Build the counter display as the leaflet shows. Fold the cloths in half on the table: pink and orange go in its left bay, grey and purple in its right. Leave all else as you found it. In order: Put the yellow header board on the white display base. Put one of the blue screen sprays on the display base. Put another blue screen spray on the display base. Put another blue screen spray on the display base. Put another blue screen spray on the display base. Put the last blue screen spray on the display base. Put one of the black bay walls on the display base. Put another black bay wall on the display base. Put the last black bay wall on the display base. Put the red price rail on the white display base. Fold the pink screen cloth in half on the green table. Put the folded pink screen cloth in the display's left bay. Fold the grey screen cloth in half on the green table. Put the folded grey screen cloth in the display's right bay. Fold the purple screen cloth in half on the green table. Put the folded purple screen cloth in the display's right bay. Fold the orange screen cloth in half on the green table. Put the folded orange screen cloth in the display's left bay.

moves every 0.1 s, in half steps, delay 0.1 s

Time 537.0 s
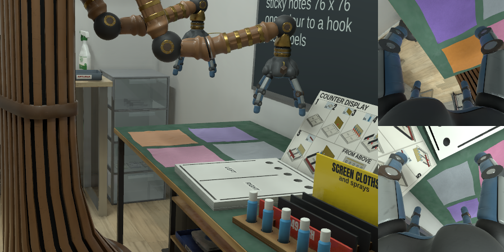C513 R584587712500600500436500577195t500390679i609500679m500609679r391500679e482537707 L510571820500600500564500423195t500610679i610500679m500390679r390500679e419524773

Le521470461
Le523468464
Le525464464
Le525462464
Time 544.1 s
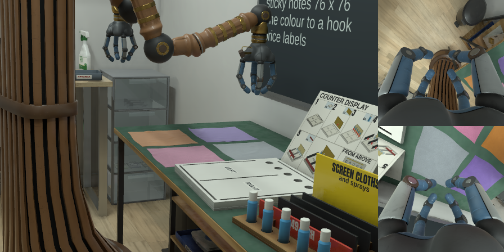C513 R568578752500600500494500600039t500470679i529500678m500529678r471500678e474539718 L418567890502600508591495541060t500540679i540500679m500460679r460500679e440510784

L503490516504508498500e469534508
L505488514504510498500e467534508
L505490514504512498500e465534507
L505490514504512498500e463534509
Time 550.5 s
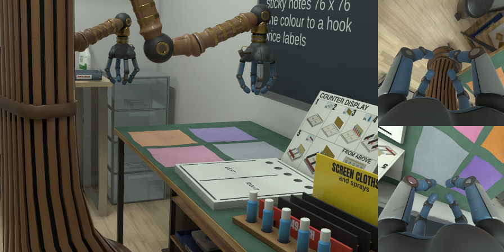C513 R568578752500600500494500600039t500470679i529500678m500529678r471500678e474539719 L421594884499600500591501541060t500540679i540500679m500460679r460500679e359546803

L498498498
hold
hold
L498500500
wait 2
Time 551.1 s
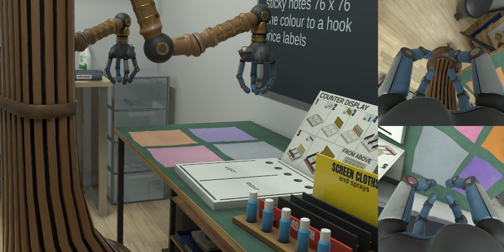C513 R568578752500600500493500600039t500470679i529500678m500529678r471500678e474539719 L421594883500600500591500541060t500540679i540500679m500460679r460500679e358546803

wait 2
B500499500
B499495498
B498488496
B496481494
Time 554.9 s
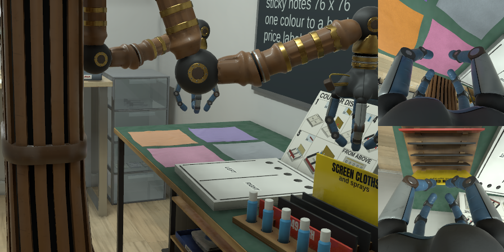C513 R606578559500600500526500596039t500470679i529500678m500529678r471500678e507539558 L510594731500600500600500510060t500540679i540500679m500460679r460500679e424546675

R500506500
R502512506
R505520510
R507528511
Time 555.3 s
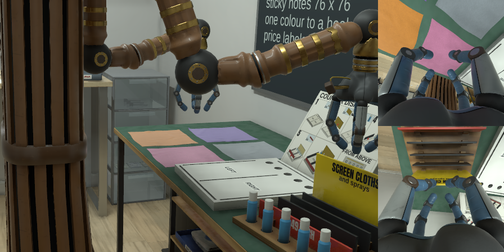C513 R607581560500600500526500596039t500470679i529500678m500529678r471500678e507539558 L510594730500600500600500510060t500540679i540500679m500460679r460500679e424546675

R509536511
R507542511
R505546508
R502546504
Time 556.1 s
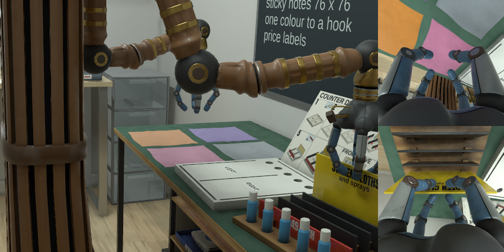C513 R610598562500600500526500596039t500470679i529500678m500529678r471500678e506539559 L510594731500600500600500510060t500540679i540500679m500460679r460500679e424546675

R498506500
hold
R498498500
R496498500500498500500
hold
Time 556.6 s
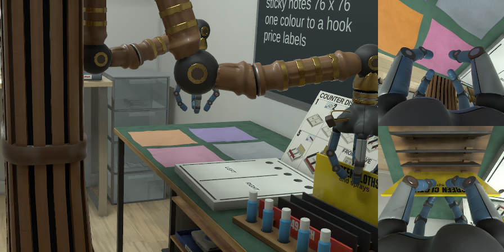C513 R610600562500600500526500596039t500470679i529500678m500529678r471500678e506540559 L510594731500600500600500510060t500540679i540500679m500460679r460500679e424546675

hold
R500498502t500503500i498500500m500498500r502500500
Rt500505500i496500500m500496500r504500500
R498498502t500505500
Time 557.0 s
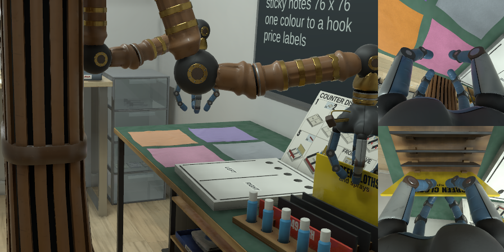C513 R610600562500600500525500597037t500472679i529500678m500529679r471500678e506540559 L510594731500600500600500510060t500540679i540500679m500460679r460500679e424546675

Rt500505500i496500500m500496500r504500500
Rt500505500i496500500m500496500r504500500
Rt500505500i496500500m500496500r504500500
Rt500505500i496500500m500496500r504500500
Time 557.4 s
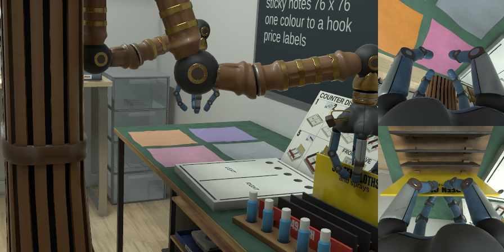C513 R610600562500600500525500597025t500479679i524500679m500524679r476500679e506540559 L510594731500600500600500510060t500540679i540500679m500460679r460500679e424546675

Rt500505500i495500500m500495500r505500500
Rt500505500i495500500m500495500r505500500
Rt500505500i495500500m500495500r505500500
Rt500505500i495500500m500495500r505500500
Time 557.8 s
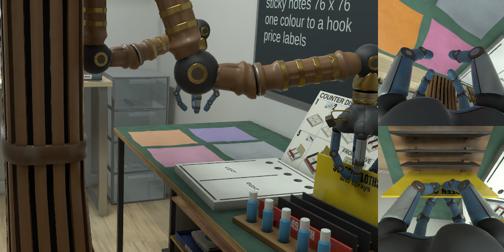C513 R610600562500600500525500597014t500484679i518500679m500519679r481500679e506540559 L510594731500600500600500510060t500540679i540500679m500460679r460500679e424546675

Rt500500499i495500500m500499500r501500500
Ri495500500m500500499r500500499
Rt500502499i499500500m500498499r502500499
Rt500512495i487501492m501484492r516500492
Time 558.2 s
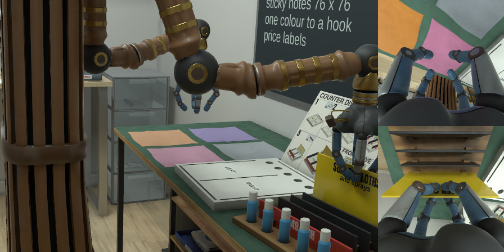C513 R610600562500600500525500597013t500485679i514499680m499518679r482500679e506539559 L510594731500600500600500510060t500540679i540500679m500460679r460500679e424546675

Rt500521488i474501482m501471482r529500482
Rt500526482i466501473m501463473r537499473
Rm503466475r534497475
Rt500524484i469501476r533496476
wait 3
R498490500i469502476m504467475r533495476
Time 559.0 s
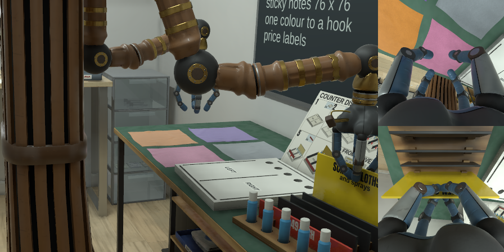C513 R610600562500600500526500597005t500489678i511499677m498514678r487503678e506540559 L510594731500600500600500510060t500540679i540500679m500460679r460500679e424546675

R498482500
R498474500
R498466502r533494476
R498460502
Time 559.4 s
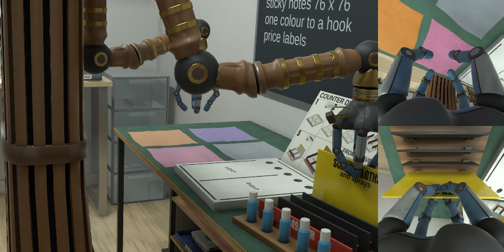C513 R610596562500600500526500597005t500489678i511499677m498514678r487503678e506539559 L510594731500600500600500510060t500540679i540500679m500460679r460500679e424546675

R498456506m505467476r533493476
R495460520502502500500
R491468533
R490482547500502500500
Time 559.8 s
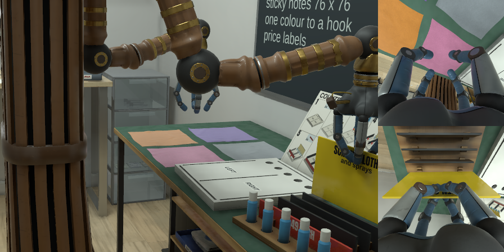C513 R610588564500600500526500597005t500489678i511499677m498513678r487503678e507539559 L510594731500600500600500510060t500540679i540500679m500460679r460500679e424546675

R489492559500504500500i469503476m506467475r533492475
R487498565500504502500
R487498565
R487498563500504500500t499524484m506467476r533491476
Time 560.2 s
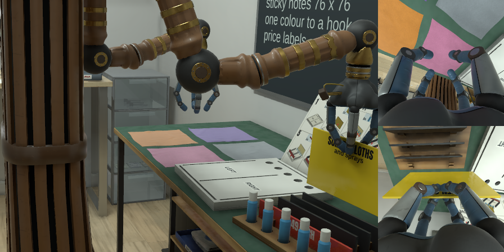C513 R608586577500600500529500596005t500489678i511499677m498513678r487502677e507539562 L510594731500600500600500510060t500540679i540500679m500460679r460500679e424546675

R487498563
R487498563502504500500
R487498565t499524483i469504476r533490475
R487498565500502500500
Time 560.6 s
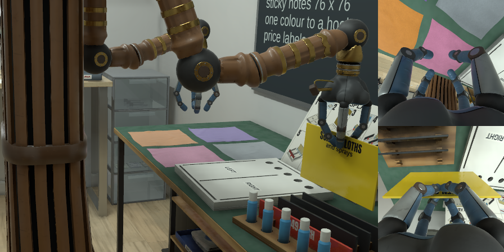C513 R606586591500600500531500595005t500489678i511499677m498513677r487502678e507539566 L510594731500600500600500510060t500540679i540500679m500460679r460500679e424546675

R487496563500504500500
R487496563
R487496563502504500500
R487498563t499524483i469505476m507468476r533489475
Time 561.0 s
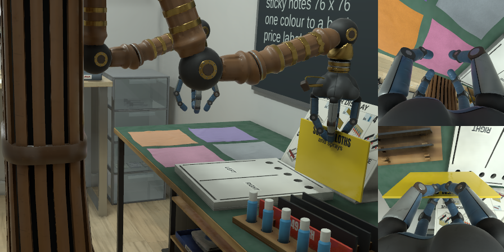C513 R604586606500600500533500594004t500489678i511499677m498513677r487502678e509538569 L510594731500600500600500510060t500540679i540500679m500460679r460500679e424546675

R487498563500504498500
R487498563
R489496563502502500500
R489496563502504500500t499524483i469506476m508468476r532488475
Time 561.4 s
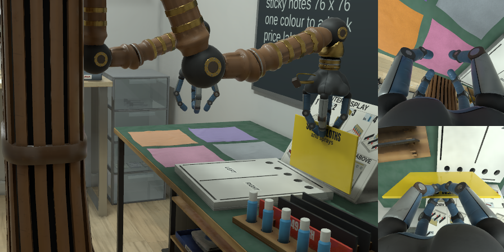C513 R601586622500600500536500593004t500489678i511499677m498513677r487502678e511537575 L510594731500600500600500510060t500540679i540500679m500460679r460500679e424546675

R487498563t499524483
R487498563502504500500t499524483
R487498561t499524483r532487475
R487498561500502500500t499525483
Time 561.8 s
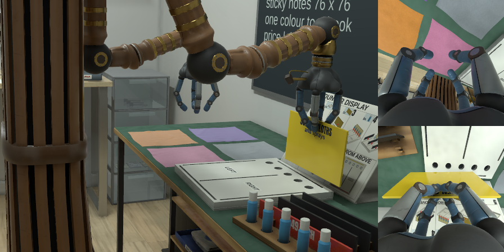C513 R599586635500600500539500592005t500489678i511499677m498513677r487502677e514535579 L510594731500600500600500510060t500540679i540500679m500460679r460500679e424546675

R487496563500504500500t499525483
R487496563t499525483i469507476
R487498561502504498500t499525483
R490502551t498525483m509468477r532486476
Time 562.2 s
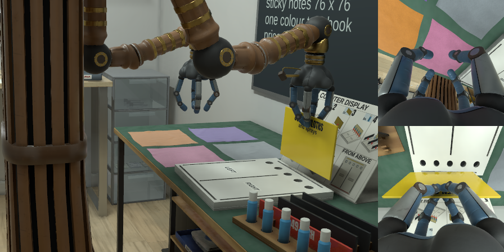C513 R597586649499600499541501591004t500489678i511499677m498513677r487502678e517533585 L510594731500600500600500510060t500540679i540500679m500460679r460500679e424546675

R491508537502502500500t498525483
R495516520t498525483
R498522506t498525482r532486475
R498520500t498525482r532485475
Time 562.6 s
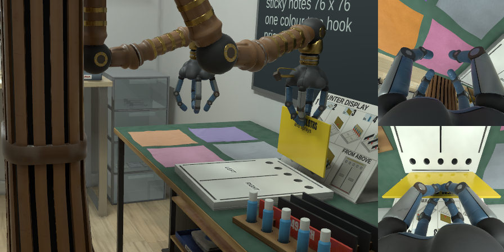C513 R596588658500600500543500590005t500489678i511499677m498513678r487502678e519531589 L510594731500600500600500510060t500540679i540500679m500460679r460500679e424546675

R498514498t498525482i469508475
R498508496t498525483
Rt498525483m510469477
Rt498525483
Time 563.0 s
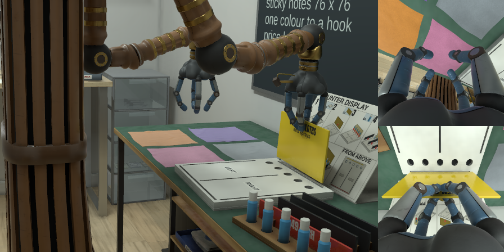C513 R596592658500600500543500590004t500489678i511499677m498513678r487502678e518531589 L510594731500600500600500510060t500540679i540500679m500460679r460500679e424546675

Rt498525483i469508476
Rt498525483r532484476
Rt498525482r532484475
Rt498525482
R498498496t498525482
Rt498525482r532483475
Rt498525482i469509475m511469477
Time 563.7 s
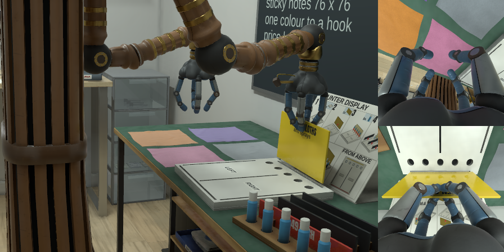C513 R596592658500600500543500590005t500489678i511499677m498513678r487502678e518531589 L510594731500600500600500510060t500540679i540500679m500460679r460500679e424546675

Rt498525482
Rt498525482
Rt498525482
R498500498t498525482r532482475
R498502496498502498500t498525482
R498504496t498525482
R496506498500500498500t498525482
R496506498500500498500t498525482i469510476m512469477
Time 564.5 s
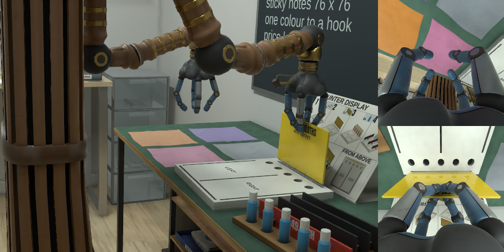C513 R596593658501600499544500590005t500489678i511499677m498513678r487501678e518531588 L510594731500600500600500510060t500540679i540500679m500460679r460500679e424546675

R496504496498502498500t498525482
R496504496t498525482
Rt498525482
Rt498525482
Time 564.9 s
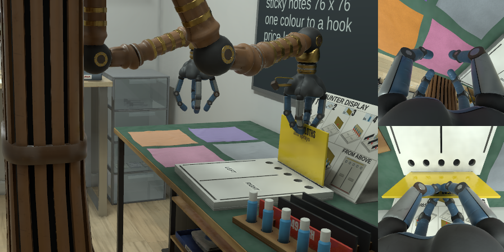C513 R595594658502600499544500590005t500489678i511499677m498513678r487502678e517532588 L510594731500600500600500510060t500540679i540500679m500460679r460500679e424546675

Rt498525482
Rt497525482
Rt497525482
Rt497525482
R498498500t497525482m513469477
Rt497525482
R500498500t497525482
R500498500t497525482
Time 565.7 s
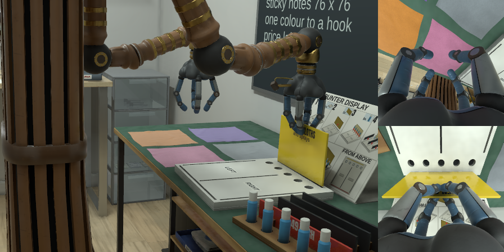C513 R595595658502600499545500590005t500489678i511499677m499513678r487502678e517532588 L510594731500600500600500510060t500540679i540500679m500460679r460500679e424546675

Rt497525482
Rt497526482i469511475
R498498498t497526482
Rt497525482
Rt497525482i469511476
R498500498t497526482
R498502498t497526482m514469477
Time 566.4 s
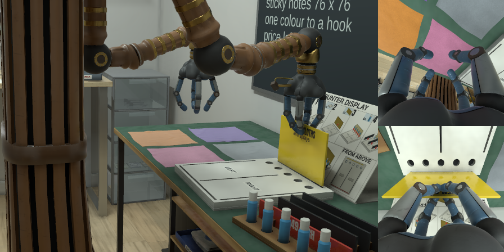C513 R596595658502600499545500590005t500489678i511499677m499513678r487502678e517532589 L510594731500600500600500510060t500540679i540500679m500460679r460500679e424546675

R498504498t497526482
R498504498t497526482
R498504498t497526482
R498502498t497526482
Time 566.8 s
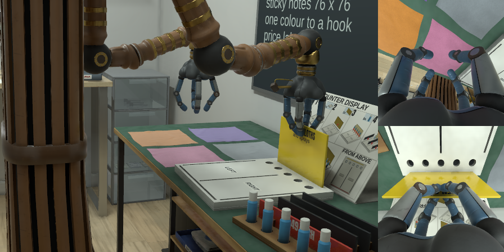C513 R596596658502600499545500590005t500489678i511499677m499513678r487502678e517532589 L510594731500600500600500510060t500540679i540500679m500460679r460500679e424546675

R498502498t497526482
Rt497526482
Rt497526482
Rt497526482
Rt497526482
Rt497526482i469512476m515469477
R498500498t497526482
Rt497526482
